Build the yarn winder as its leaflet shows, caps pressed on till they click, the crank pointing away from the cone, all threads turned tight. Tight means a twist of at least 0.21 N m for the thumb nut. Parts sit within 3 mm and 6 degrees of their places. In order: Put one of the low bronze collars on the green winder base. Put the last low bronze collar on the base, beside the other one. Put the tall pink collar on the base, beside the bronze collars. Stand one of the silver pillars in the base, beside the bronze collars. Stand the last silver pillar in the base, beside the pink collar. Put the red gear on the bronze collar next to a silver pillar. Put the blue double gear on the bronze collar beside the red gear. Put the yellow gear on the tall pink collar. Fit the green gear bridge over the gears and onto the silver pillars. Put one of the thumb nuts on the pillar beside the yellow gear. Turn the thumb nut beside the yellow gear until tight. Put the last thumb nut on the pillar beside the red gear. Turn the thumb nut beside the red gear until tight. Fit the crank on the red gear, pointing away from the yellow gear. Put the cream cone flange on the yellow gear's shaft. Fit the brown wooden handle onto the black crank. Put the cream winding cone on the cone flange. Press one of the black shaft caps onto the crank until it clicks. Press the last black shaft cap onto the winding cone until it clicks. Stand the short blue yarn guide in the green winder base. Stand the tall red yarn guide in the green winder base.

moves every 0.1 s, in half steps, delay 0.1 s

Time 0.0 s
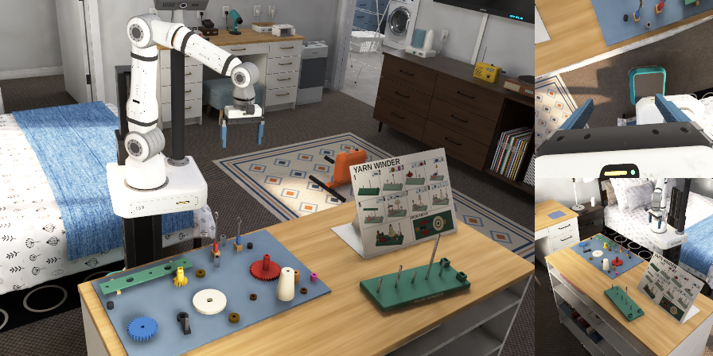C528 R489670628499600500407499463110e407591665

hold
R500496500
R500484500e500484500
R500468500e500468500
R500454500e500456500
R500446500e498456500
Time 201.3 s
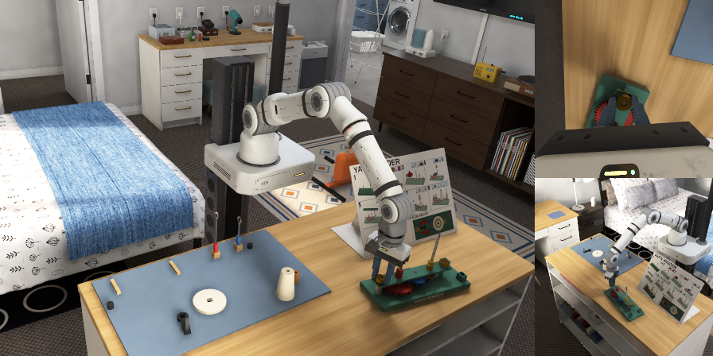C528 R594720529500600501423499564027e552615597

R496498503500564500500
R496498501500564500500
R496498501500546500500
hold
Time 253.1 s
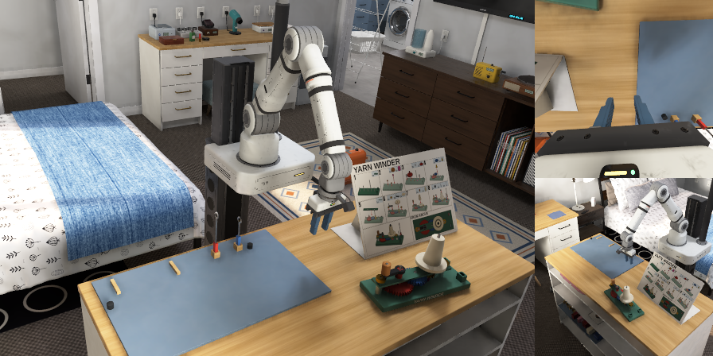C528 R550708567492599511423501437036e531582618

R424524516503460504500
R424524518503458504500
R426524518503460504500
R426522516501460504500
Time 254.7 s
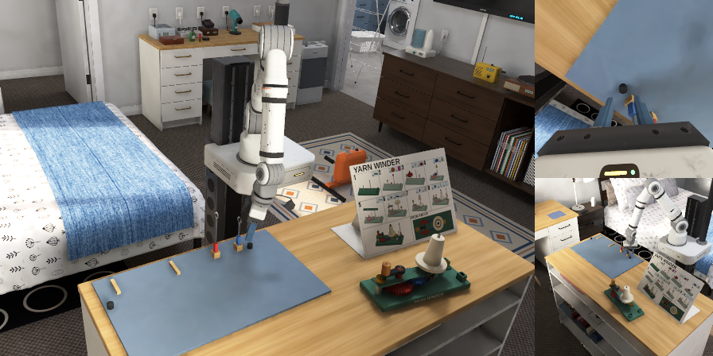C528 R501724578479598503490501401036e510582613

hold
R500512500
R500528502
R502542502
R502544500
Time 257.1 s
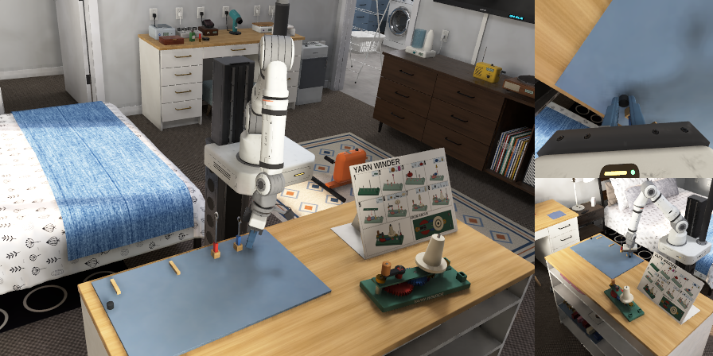C528 R501731578479598503489501401017e511587606

R542448483500496500500
R569448473500492500500
R592452465500488500500
R603454461500486500500
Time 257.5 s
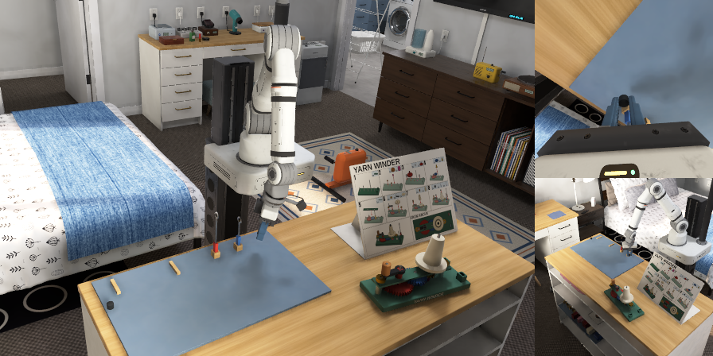C528 R511721574479598502493500400017e515581614

R605458461500484498500
R605458461500482498500
R605460461500482500500
R607462458500484500500
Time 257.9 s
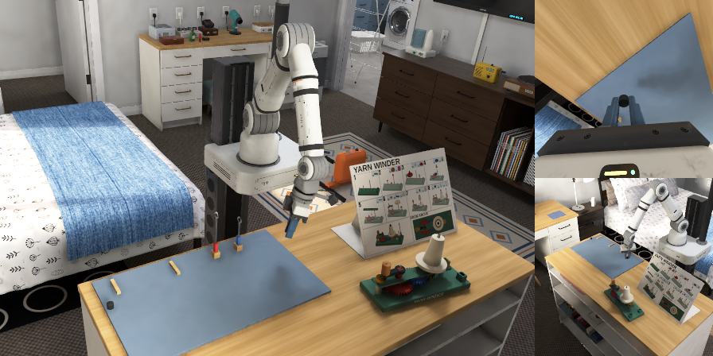C528 R532712566479598499505500400017e525580618

R609466458500484498500
R609468458500484498500
R609472460500484500500
R609474458500484500500
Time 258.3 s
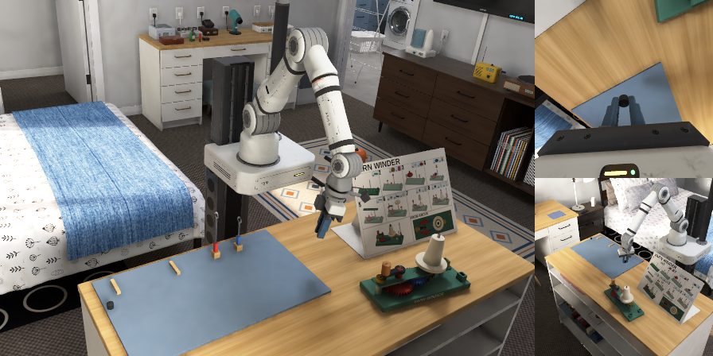C528 R554705558479598497516500401017e534583618

R611480458500484500500
R611484458500482498500
R611490460500482498500
R611496458500484498500
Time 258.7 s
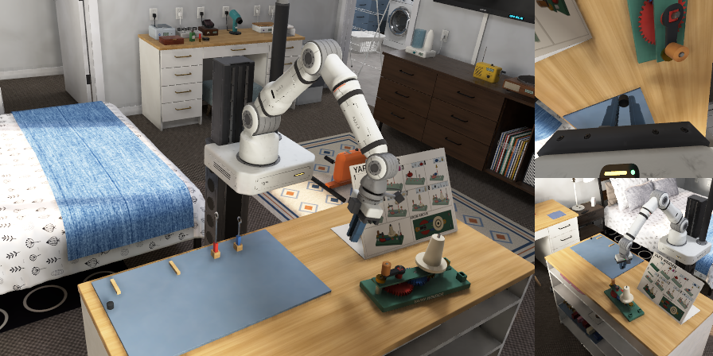C528 R576701549479598495528501404017e545590615

R613498457500484500500
R611502458498484500500
R603504461498486498500
R590510467500490498500
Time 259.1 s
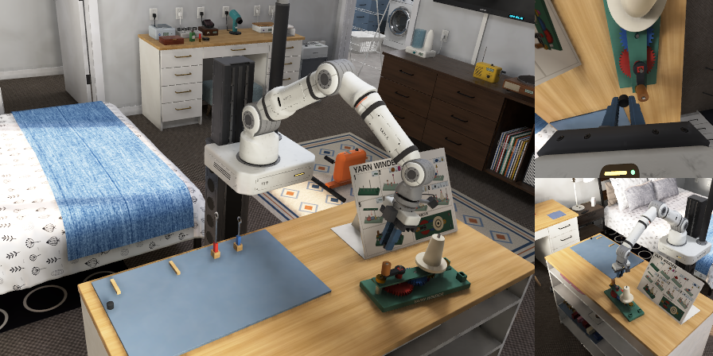C528 R599701540480598493538501407017e556602610

R561520476500494498500
R536530486
R513528494
R504518499
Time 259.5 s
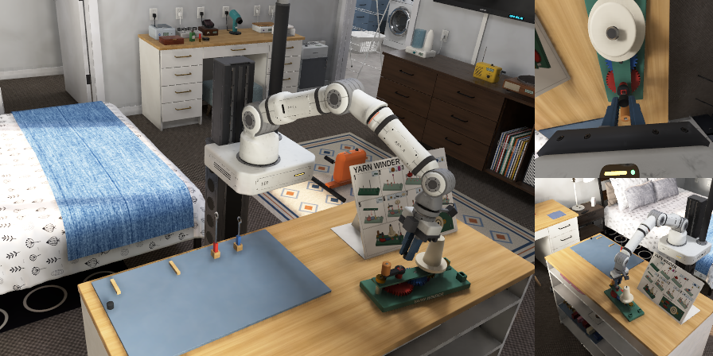C528 R610705536481598492541501409017e564615607

R500508500
R500502500
hold
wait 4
R494504499
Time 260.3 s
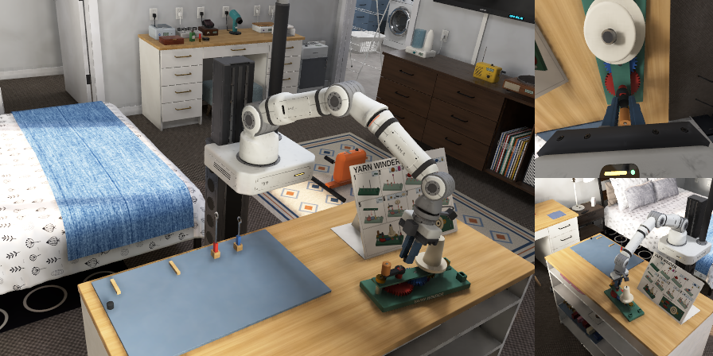C528 R610707536481598492541500409017e565616606

R487510496
R483512497500500502500
R488512498
R494512499
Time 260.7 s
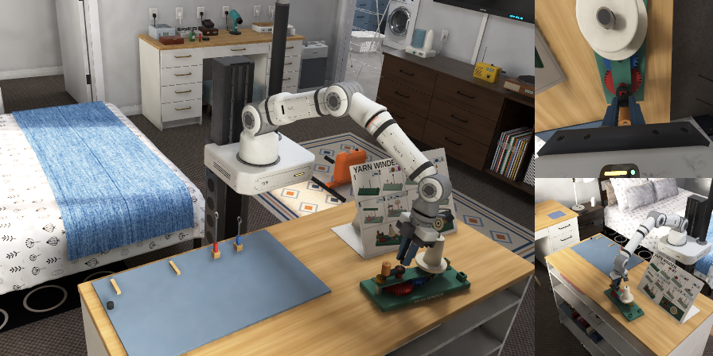C528 R608709535480598492541501409017e564616606

R498514498
R498514500
R500514500
R500514500
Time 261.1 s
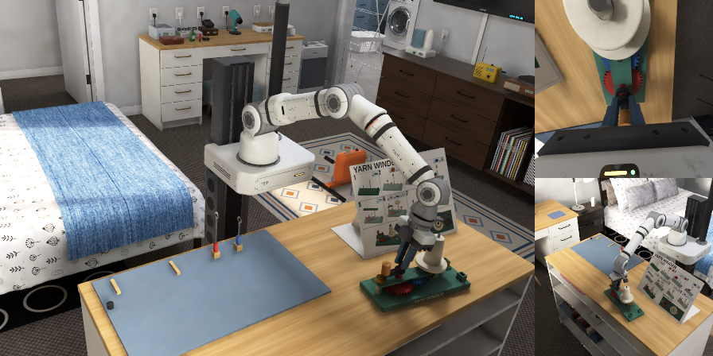C528 R607712535480598492541501409017e564618605

R500516500
R500516500
R500520500
hold
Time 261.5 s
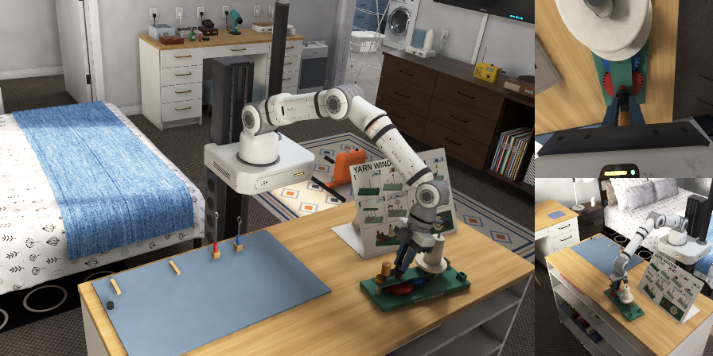C528 R607713535480598492541500409017e565619605

R500518500
R500512500
R500506500
R500500500
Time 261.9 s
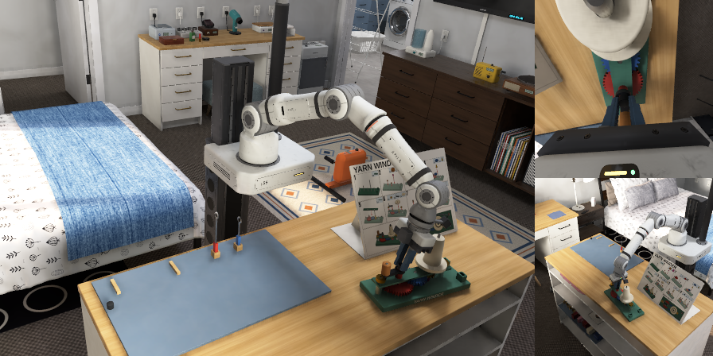C528 R607713535480598492541501409017e565619604

R500498500
hold
R500496500
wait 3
R500494500
R500492500
hold
hold
R500492500500500500511
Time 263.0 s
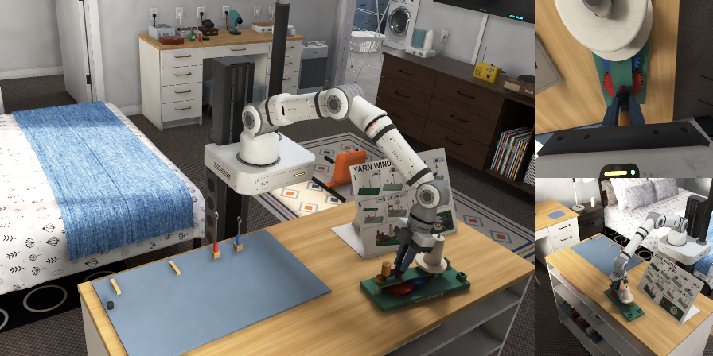C528 R607713535480598492541501409017e564618605

hold
hold
hold
hold
hold
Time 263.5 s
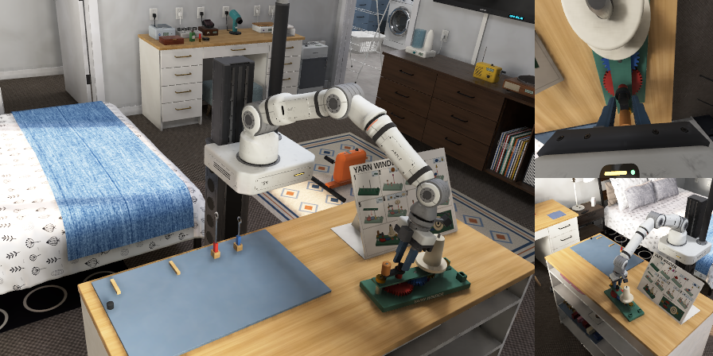C528 R607712535480598492541501409028e564618605

R500494502
R500480502
R500468500
R498460500
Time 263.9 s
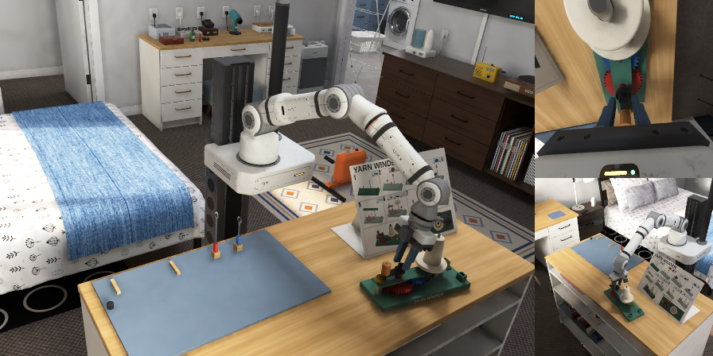C528 R608711535480598492541501409028e564617605

R488454498
R471444495
R446450491
R419470485
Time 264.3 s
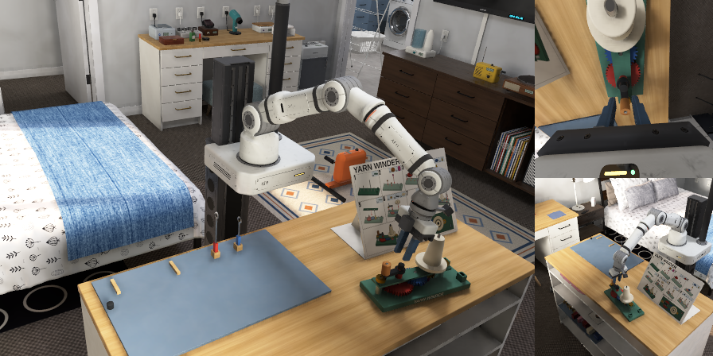C528 R605702535480598492541501409028e562612606

R398494482500500500503
R385510480
R381514481500500500505
R381516481
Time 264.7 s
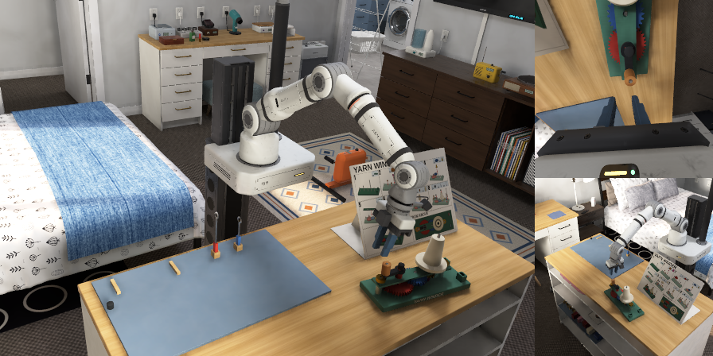C528 R586699531481598492541501409031e551603606

R383516478
R383516478
R383516478500500500503
R381516479
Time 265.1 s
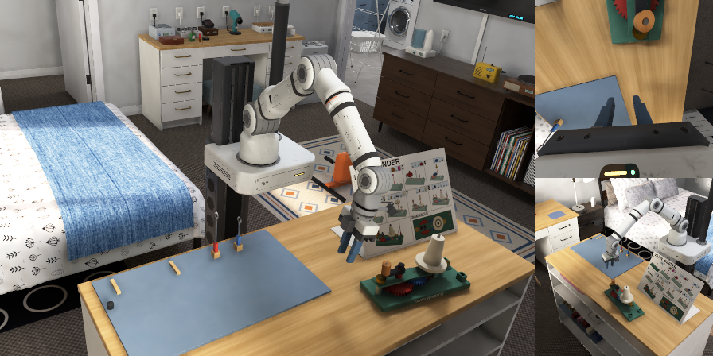C528 R563702527481598492541501409033e540598604

R381516481
R381516481
R383516478
R383516478
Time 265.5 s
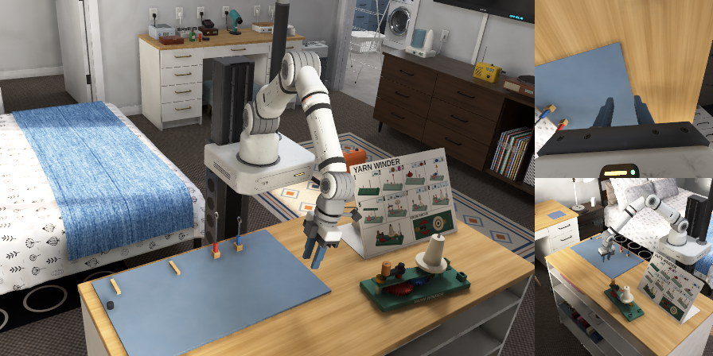C528 R539706523481598492541501409036e528596601

R383516480
R381516481
R381516481
R381518479
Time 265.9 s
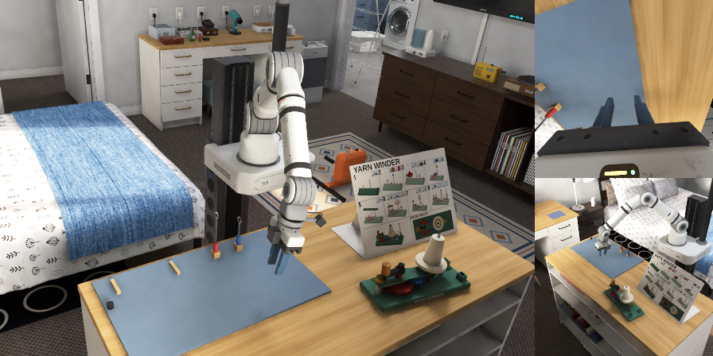C528 R515709519481598492541501409036e516596597

R383516478
R383516478
R383516480498502502500
R381516481
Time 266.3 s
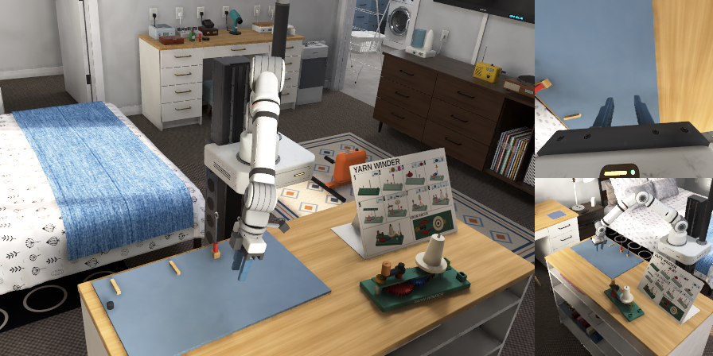C528 R492713515481598492541501409036e504600594

R381516481
R381516479500500500500
R383518478
R383516480
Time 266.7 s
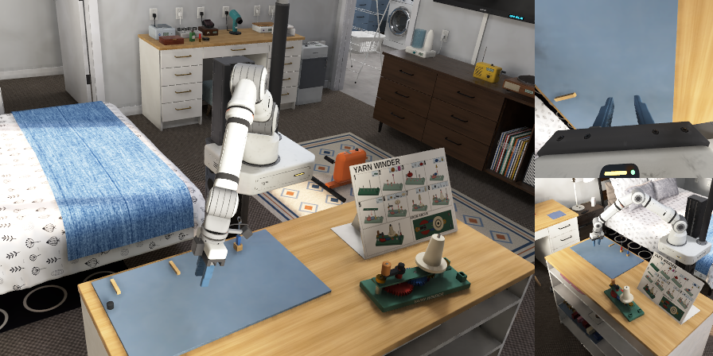C528 R468716511481598492541501409036e492606591

R383516480
R381516481
R383518480
R383518480
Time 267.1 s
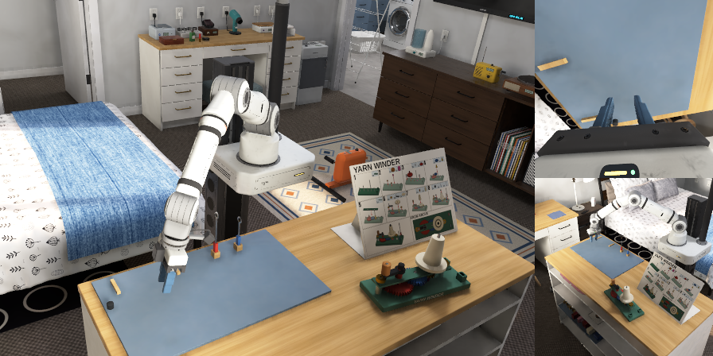C528 R444719507481598492541501409036e479615588

R387516480
R392516481
R411512486
R436508490
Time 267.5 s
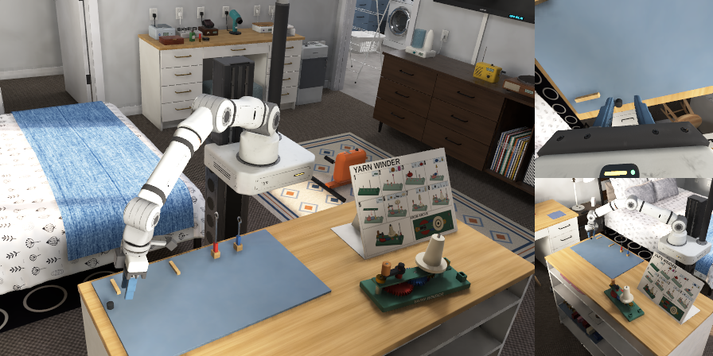C528 R422723503482598493541501409036e467630586

R465504494
R485502496
hold
hold
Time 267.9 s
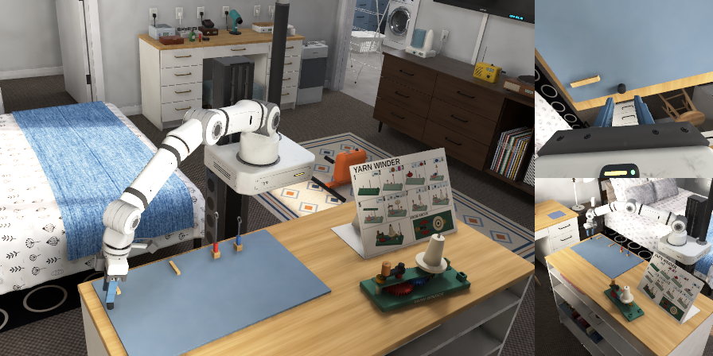C528 R412724502481598492541501409036e463638585

hold
hold
R501514504
R499528506
R499542506
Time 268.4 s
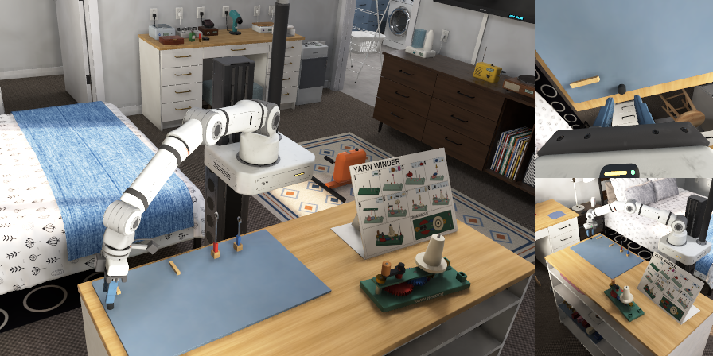C528 R412726502481598492541501409036e463638585

R499544504
R500534502
R500522500
hold
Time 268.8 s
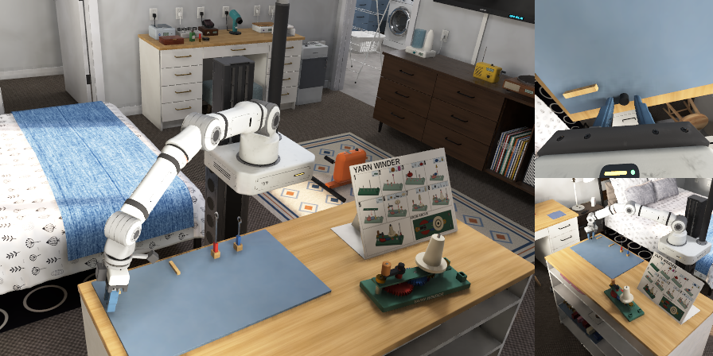C528 R412733503481598492541501409036e462642585

R500504500
hold
hold
R500498500500500500464
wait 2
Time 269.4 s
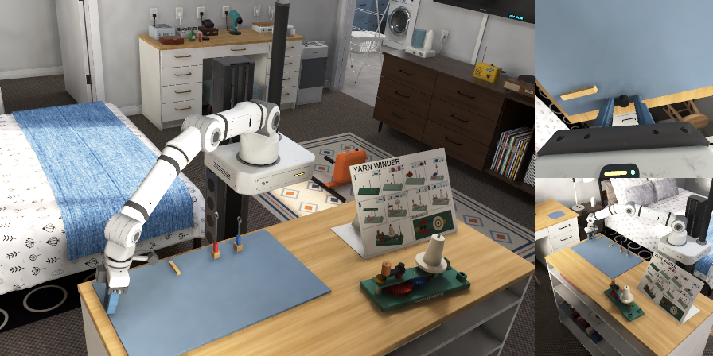C528 R412734503481598492541501409032e462643584

hold
hold
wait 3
R500490500
R500476502
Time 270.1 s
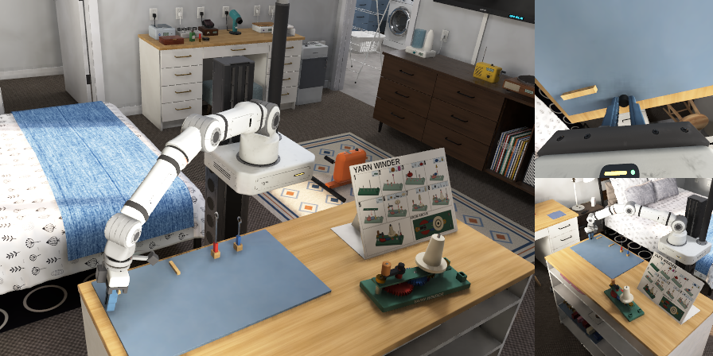C528 R412734503481598492541501409017e462643584

R509460503
R521454505
R548456508
R575464514
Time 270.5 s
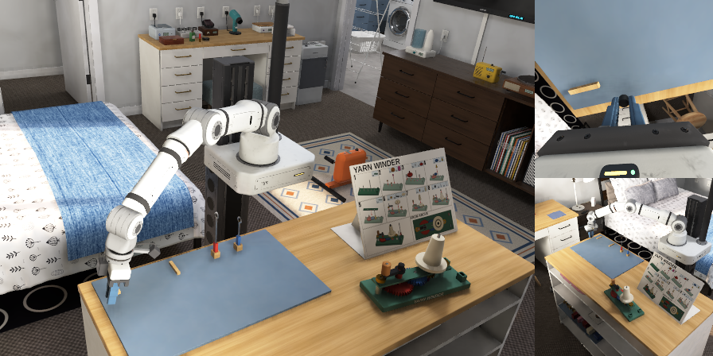C528 R414728503481598492541500409017e463636585

R601470520
R613474524500498500500
R618476526
R615476524502496498500
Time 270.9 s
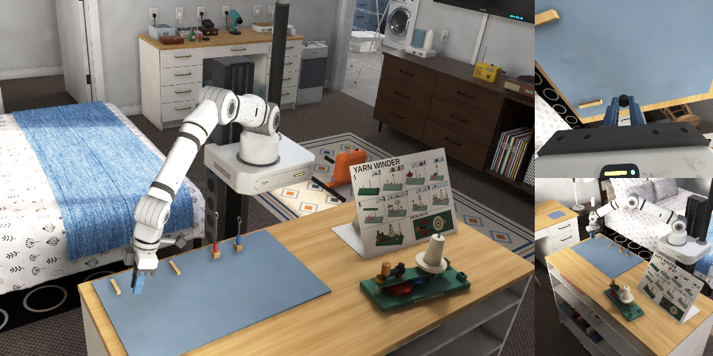C528 R432721507481598492541500409017e473620588

R615476524
R615476524502496500500
R617476524
R617476524500498500500
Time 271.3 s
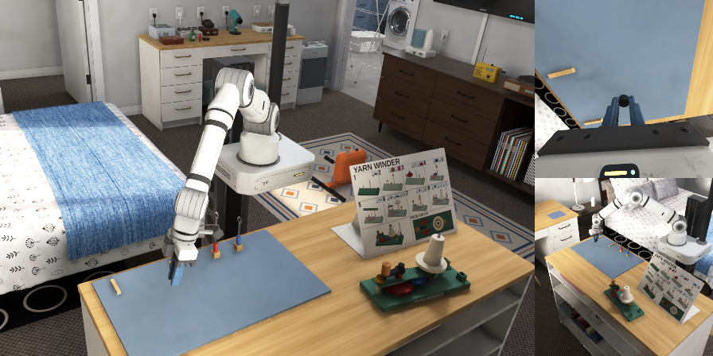C528 R456717512481598492543501410017e486607591

R617476524500498498500
R617476524500496498500
R617476524
R615476524502496500500
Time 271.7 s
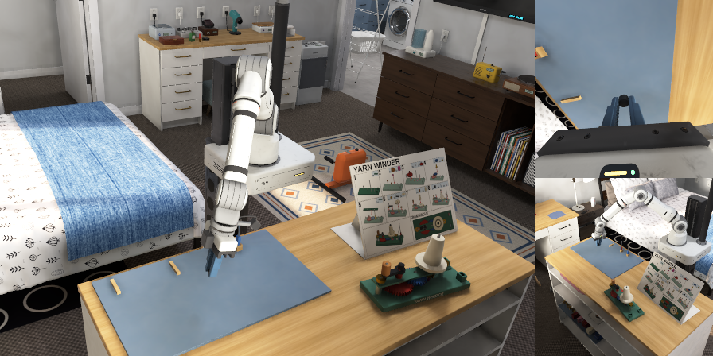C528 R479712516481598491545500411017e498599595

R615476524
R618476526500496500500
R618476526
R618476526500496498500
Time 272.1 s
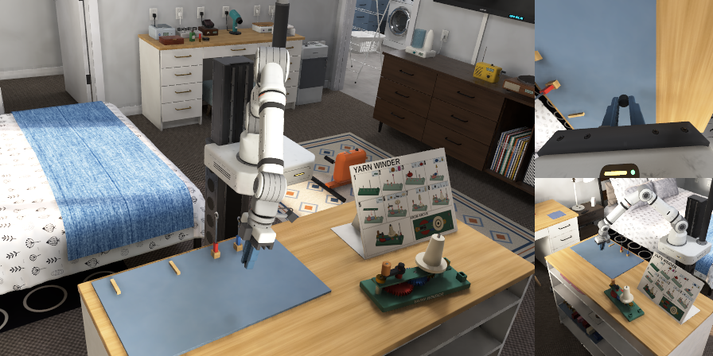C528 R503707521481598491547501412017e510593600

R615476524
R615476524502496498500
R617474524
R617476524500496500500
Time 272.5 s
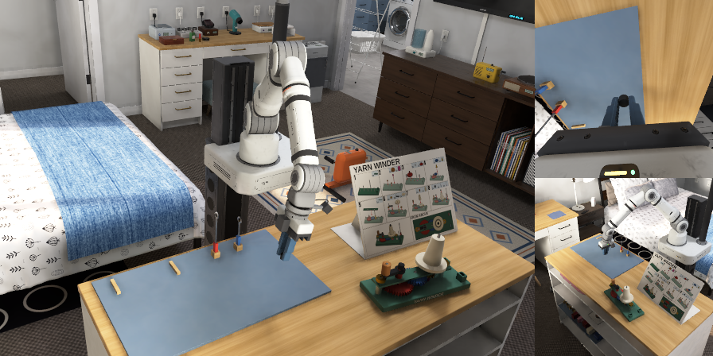C528 R526702526482598490549500413017e521590604

R617476524
R618478526500496500500
R618476526
R616476526
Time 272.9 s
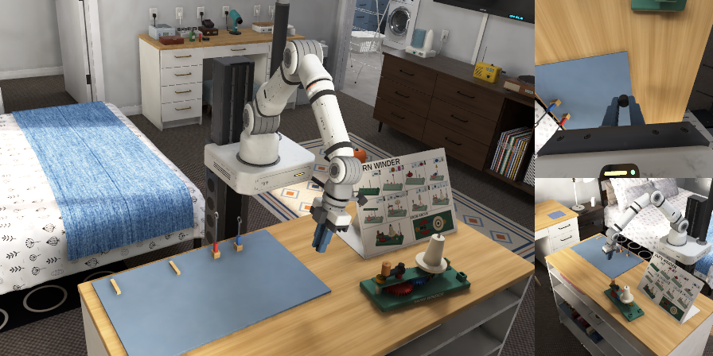C528 R550697530481598489551500414017e532589609

R615476524502496498500
R615476524
R615476524500496500500
R618476526
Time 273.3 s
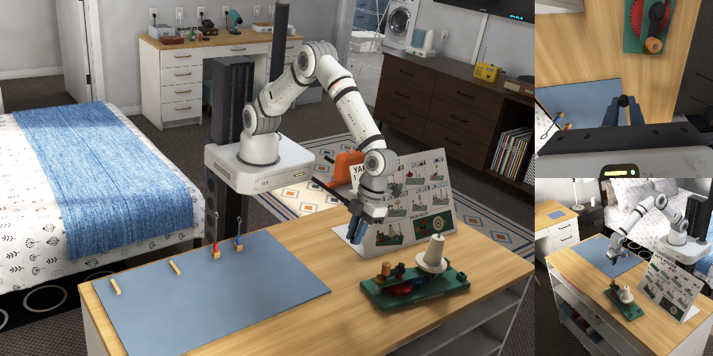C528 R573692535482598490553501415017e542591612

R618478526500496500500
R615476524
R615476524500496498500
R615476524
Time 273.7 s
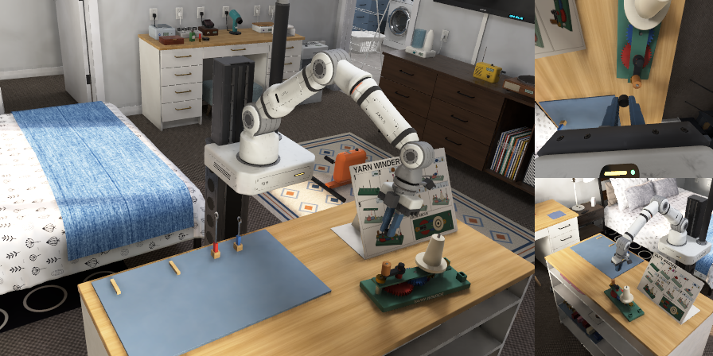C528 R597688540482598489555501416017e554597614

R616478526
R613478524500498500500
R605482524
R592490520
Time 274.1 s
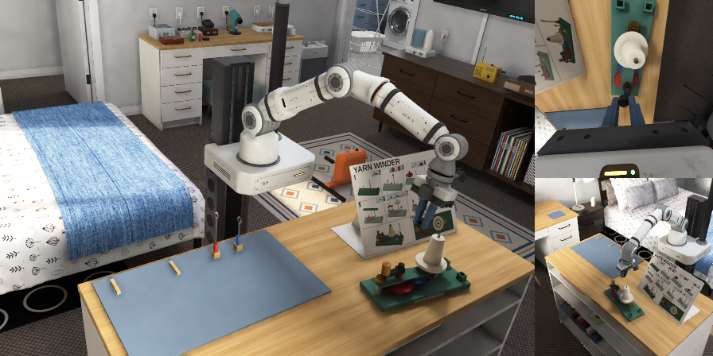C528 R620683545482598489556501417017e566607615

R565508514
R538522508
R517524503
R506518501500498498500
